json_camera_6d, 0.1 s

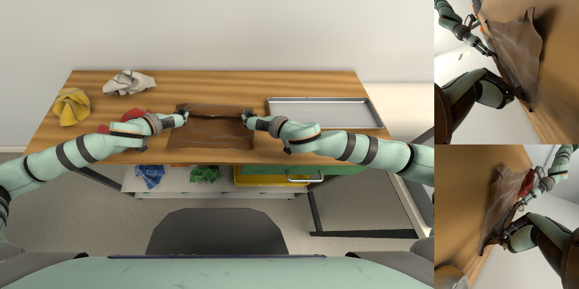R 114 -101 576, -4 -55 84, -100 3 -3, 0, tips 13 37 103, 18 46 105, 3 45 104. L -130 -109 581, 1 -54 84, -100 0 1, 0, tips 14 -36 102, 18 -48 105, 4 -44 103. Base. Head 0 55. Camera 1353, 0 -47 -88
{"right": {"position": [0.114, -0.101, 0.576], "rotation": [0.005, 0.837, 0.547, -0.999, 0.026, -0.031], "gripper": 0.000, "thumb": [0.013, 0.037, 0.103], "index": [0.018, 0.046, 0.105], "middle": [0.003, 0.045, 0.104]}, "left": {"position": [-0.130, -0.109, 0.581], "rotation": [0.008, 0.839, 0.544, -1.000, 0.002, 0.012], "gripper": 0.000, "thumb": [0.014, -0.036, 0.102], "index": [0.018, -0.048, 0.105], "middle": [0.004, -0.044, 0.103]}, "base": [0.000, 0.000, 0.000], "head": [-0.002, 0.960]}

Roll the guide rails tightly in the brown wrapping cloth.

{"right": {"position": [0.115, -0.095, 0.584], "rotation": [0.005, 0.865, 0.502, -0.999, 0.024, -0.032], "gripper": 0.000, "thumb": [0.014, 0.048, 0.098], "index": [0.017, 0.036, 0.101], "middle": [0.004, 0.042, 0.103]}, "left": {"position": [-0.131, -0.104, 0.588], "rotation": [0.008, 0.863, 0.506, -1.000, 0.002, 0.012], "gripper": 0.000, "thumb": [0.015, -0.046, 0.098], "index": [0.017, -0.039, 0.101], "middle": [0.004, -0.044, 0.103]}, "base": [0.000, 0.000, 0.000], "head": [-0.004, 0.960]}
